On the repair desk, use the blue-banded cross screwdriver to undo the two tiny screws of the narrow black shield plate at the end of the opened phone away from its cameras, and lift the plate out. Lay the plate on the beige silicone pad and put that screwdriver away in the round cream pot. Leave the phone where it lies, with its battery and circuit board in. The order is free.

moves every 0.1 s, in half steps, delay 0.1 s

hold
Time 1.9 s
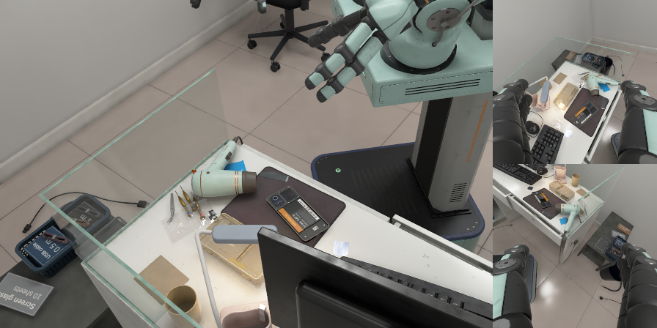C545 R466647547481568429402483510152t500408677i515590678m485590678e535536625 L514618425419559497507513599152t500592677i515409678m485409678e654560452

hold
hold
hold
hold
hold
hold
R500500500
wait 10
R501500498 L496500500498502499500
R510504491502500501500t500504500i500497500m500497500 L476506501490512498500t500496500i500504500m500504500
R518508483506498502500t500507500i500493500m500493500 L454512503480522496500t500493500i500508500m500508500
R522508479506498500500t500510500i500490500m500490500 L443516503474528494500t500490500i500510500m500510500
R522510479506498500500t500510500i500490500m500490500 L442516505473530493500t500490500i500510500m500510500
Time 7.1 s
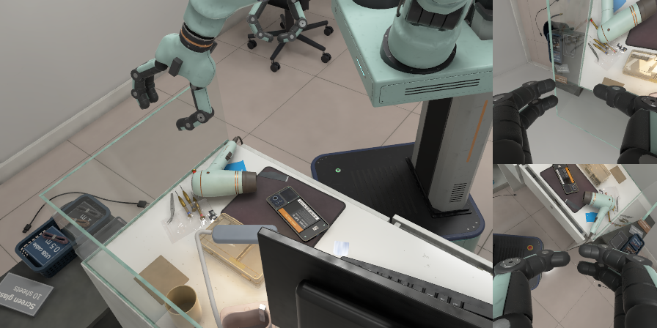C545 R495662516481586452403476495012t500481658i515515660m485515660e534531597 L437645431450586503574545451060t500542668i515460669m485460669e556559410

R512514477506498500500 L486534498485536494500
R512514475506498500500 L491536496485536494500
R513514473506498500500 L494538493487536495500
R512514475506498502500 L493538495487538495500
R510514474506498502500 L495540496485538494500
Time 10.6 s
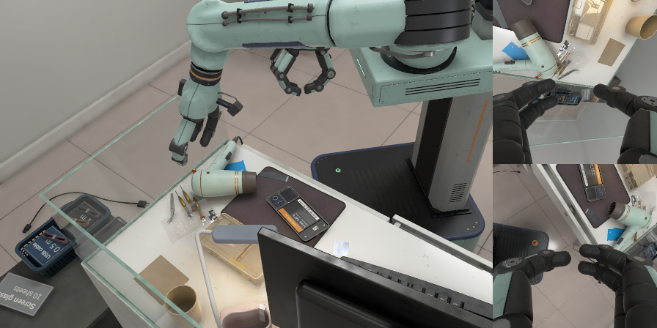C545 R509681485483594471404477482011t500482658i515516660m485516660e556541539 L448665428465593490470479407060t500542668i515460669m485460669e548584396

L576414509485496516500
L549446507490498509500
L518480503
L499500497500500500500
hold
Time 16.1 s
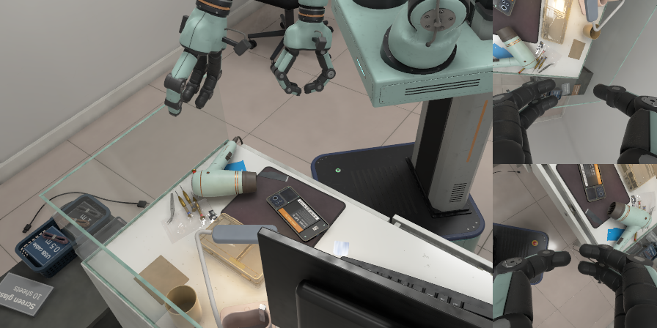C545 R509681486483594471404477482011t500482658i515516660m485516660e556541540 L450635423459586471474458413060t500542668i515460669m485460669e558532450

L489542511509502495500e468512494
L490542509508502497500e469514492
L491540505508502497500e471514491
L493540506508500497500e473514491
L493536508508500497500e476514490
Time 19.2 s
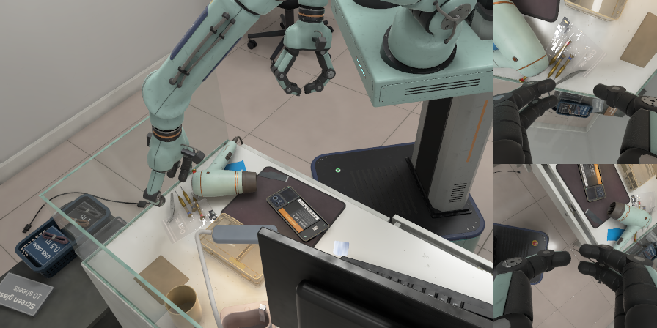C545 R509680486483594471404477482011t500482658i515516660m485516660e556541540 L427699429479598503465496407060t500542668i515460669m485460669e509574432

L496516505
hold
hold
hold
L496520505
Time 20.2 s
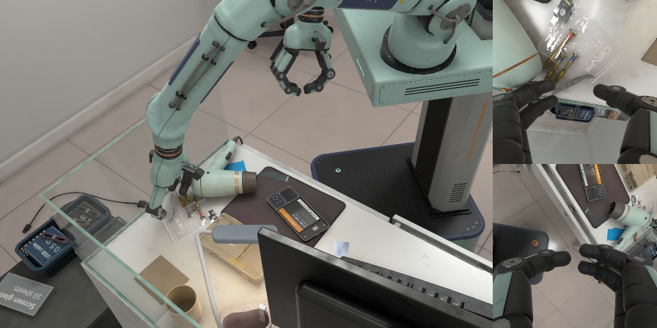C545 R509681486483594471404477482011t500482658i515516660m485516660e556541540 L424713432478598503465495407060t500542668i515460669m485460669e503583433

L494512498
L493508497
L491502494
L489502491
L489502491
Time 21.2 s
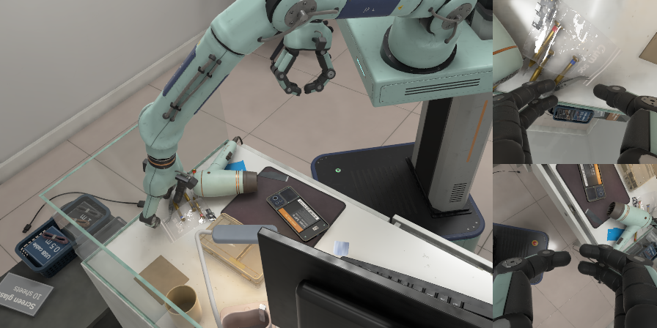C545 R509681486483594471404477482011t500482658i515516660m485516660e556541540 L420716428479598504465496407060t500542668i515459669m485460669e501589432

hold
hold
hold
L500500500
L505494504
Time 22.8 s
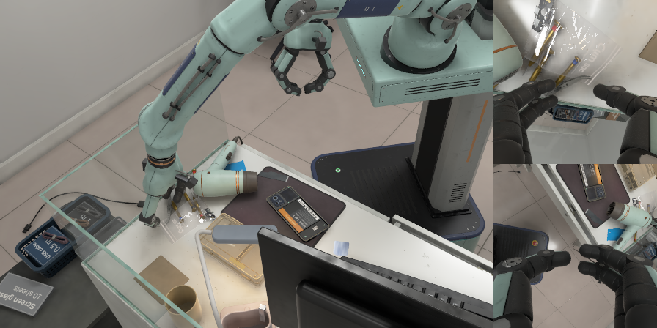C545 R509681486483594471404477482011t500482658i515516660m485516660e556541540 L420716428478598503465495407060t500542668i515459669m485460669e501589432

L489500489
L489500489
L489500489
L490498492
hold
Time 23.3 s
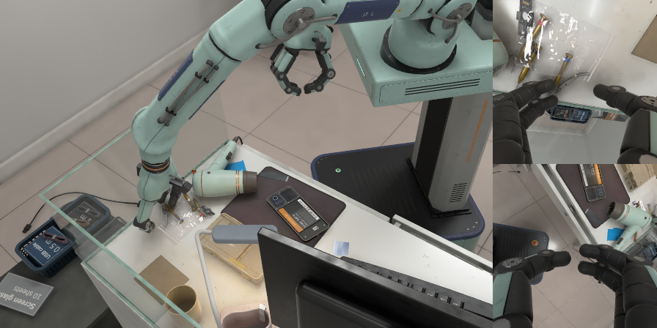C545 R509681486483594471404477482011t500482658i515516660m485516660e556541540 L417716425478598503465495407060t500542668i515459669m485460669e500592431

hold
hold
hold
hold
L503496503
L508492507
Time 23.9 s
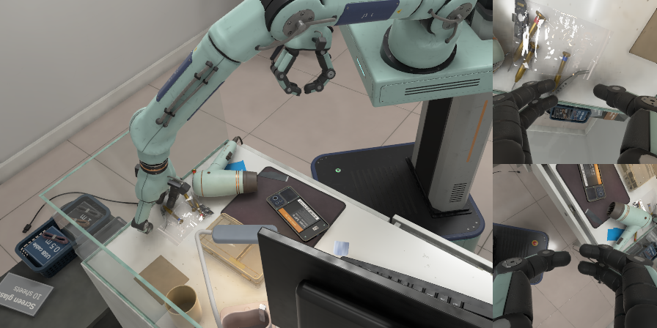C545 R509681485483594471404477482011t500482658i515516660m485516660e556541540 L416716425478598503465495407060t500542668i515459669m485460669e500592431

L509490510
hold
hold
hold
L501500503499504497500t500496495i500503495m500503495
L502500505498510495500t500492491i500507491m500507491
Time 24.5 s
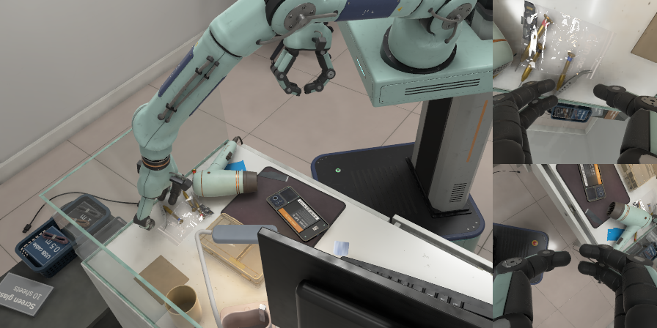C545 R509681485483594471404477482011t500482658i515516660m485516660e556541540 L417714426478598503465495407060t500542668i515459669m485460669e501590432

L501502507498512495500t500490492i500509492m500509492
L504504506499512493500t500492495i500510495m500510495
L504502506499512493500i500510498m500510498
L502500505498512495500t500497500i500510500m500510500
L501502507498512495500t500497500i500511500m500511500
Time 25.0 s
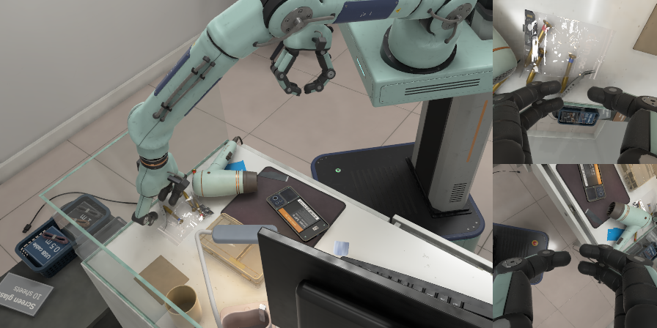C545 R509681485483594471404477482011t500482658i515516660m485516660e556541540 L418715428484599504454496411034t500530658i515473660m485474660e499592433

L503502508498512495500t500497500i500505500m500505500
L504502506499512493500t500495501i500505500m500505500
L502502505499510493500t500493501i500503500m500503500
L501504507498510495500t500496500
L503502508498512495500t500495500
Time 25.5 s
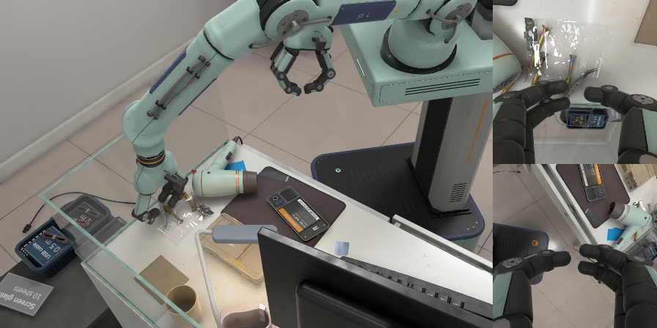C545 R509681486483594471404477482011t500482658i515516660m485516660e556541540 L419716429489599503446497416020t500525659i515482660m485482660e498594434

L504500506498512495500t500495500
L502502505498512495500t500499499i500502499m500502499
L501504507498512495500t500497498i500504499m500504499
L503502508499512493500t500500499i500501500m500501500
L503500508499512493500t500498500i500499500m500499500
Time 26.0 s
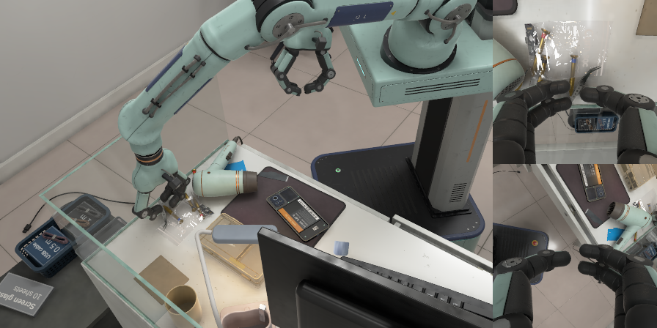C545 R509681485483594471404477482011t500482658i515516660m485516660e556541540 L420716431494600502437498422012t500520658i515485660m485485660e497596436

L502502505498512495500t500499501
L502508505498508495500
L501512503497506497500
L501514503
L500514500
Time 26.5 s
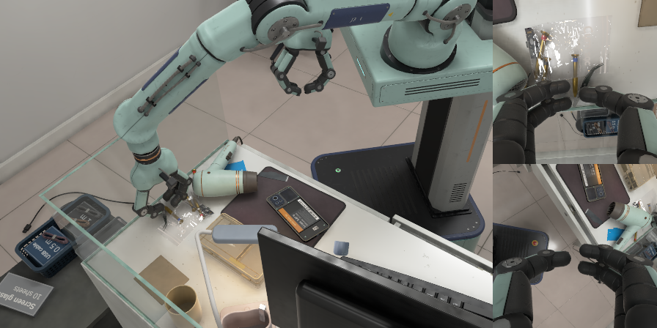C545 R509681486483594471404477482011t500482658i515516660m485516660e556541540 L421718432499600501430500428011t500518659i515484660m485484660e495598438

L500514500
L500512500
hold
hold
hold
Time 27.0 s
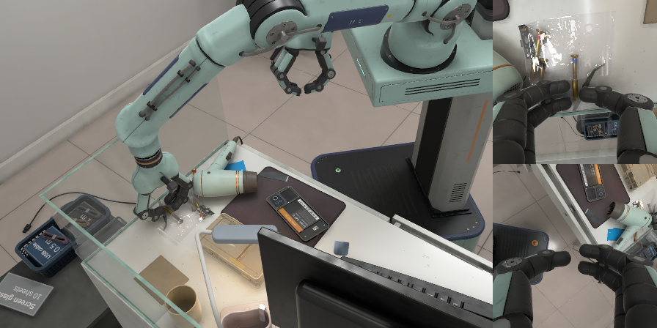C545 R509681486483594471404477482011t500482658i515516660m485516660e556541540 L421721432499600501430500428011t500517658i515484660m485484660e494600438

hold
L502504501
L502506501
Lt500501501
hold
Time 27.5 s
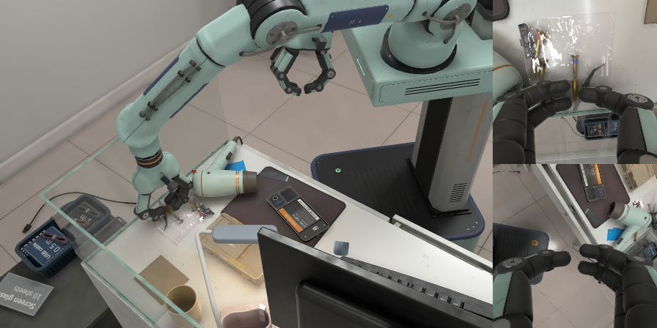C545 R509681486483594471404477482011t500482658i515516660m485516660e556541540 L421721432499600500430500428011t500517658i515484660m485484660e494600438

hold
hold
Lt500502502
hold
hold
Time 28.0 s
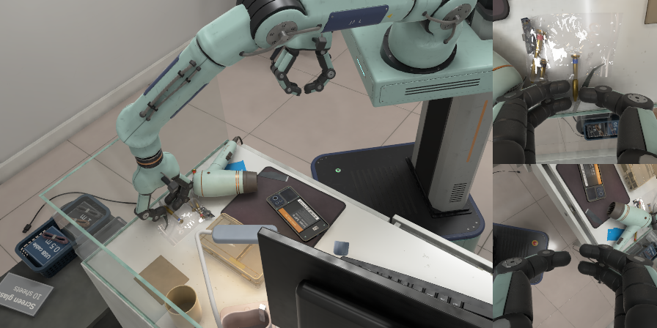C545 R509681486483594471404477482011t500482658i515516660m485516660e556541540 L421721432499600500430499428011t500517658i515484660m485484660e494600438

hold
Lt500500501i500501500m500501500
Lt500496501i500505500m500505500
hold
L499504502t500496501i500505500m500505500
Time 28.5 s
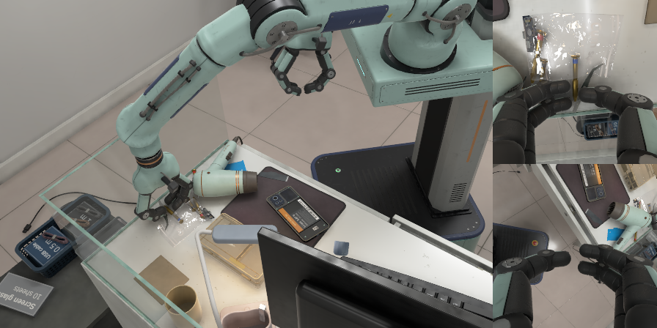C545 R509681486483594471404477482011t500482658i515516660m485516660e556541540 L421721432499600500430499428008t500516658i515485660m485485660e494600438

Lt500497501i500505500m500501500
Lt500497501i500505500m500499500
Lt500501500i500500499m500501499
Lt500499498i500501498m500504498
Lt500497497i500503497m500506497
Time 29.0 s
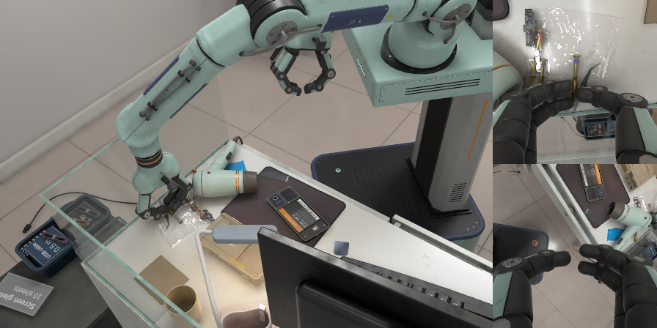C545 R509681486483594471404477482011t500482658i515516660m485516660e556541540 L421721432499600500430499428001t500512659i515490660m485487660e494600438

Lt500496498i500504498m500505498
hold
hold
hold
L501494498513500512500
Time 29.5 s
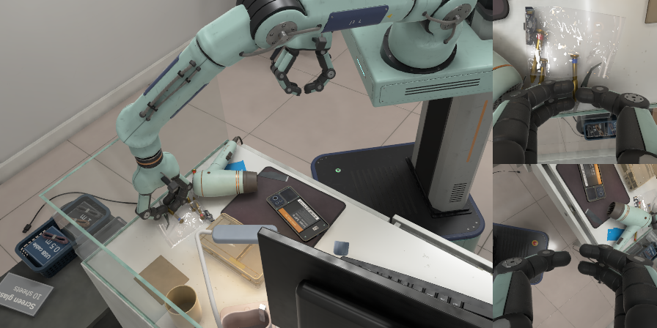C545 R509681486483594471404477482011t500482658i515516660m485516660e556541540 L421721432499600500430500428000t500512657i515490659m485489659e494600438

L504484495523500522500
L506478491529500529500
L501476496532500532500
L498476499535500536500
L496476500535500536500
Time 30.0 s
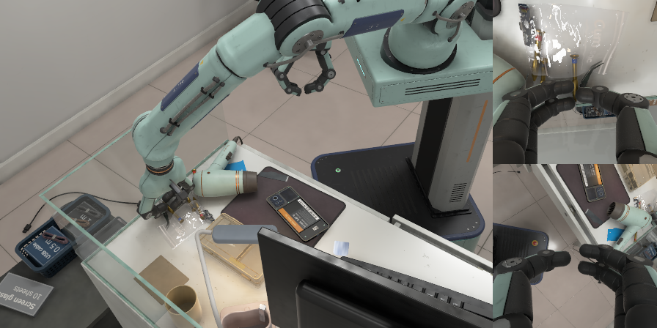C545 R509681485483594471404477482011t500482658i515516660m485516660e556541540 L421717432481596519430500429000t500512658i515490659m485490660e505597422

L496476499535500536500t500495497i500504499
L496478500535500536500
L496478500532498532500e582582419
L496474500526498528500e579584433
L496458499517500518500e564560453
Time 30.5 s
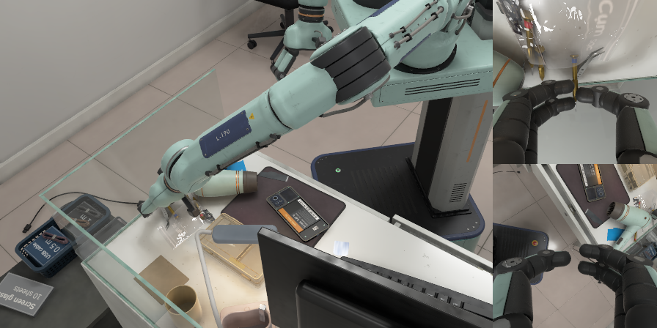C545 R509681485483594471404477482011t500482658i515516660m485516660e556541540 L419711434453576546430500428000t500512658i515490659m485490660e528613397

L498444499509500510500e542528472
L498432499e530494484
L500434500e522486489
L500456500e511494494
L499486502e505500498
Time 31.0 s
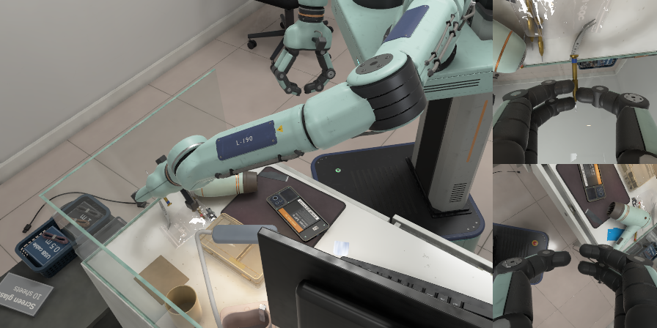C545 R509680485483594471404477482011t500482658i515516660m485516660e556541540 L419697433449570549430500428000t500512658i515490659m485490660e536613393

hold
L500498500
hold
hold
L540492501480504492500e512446503
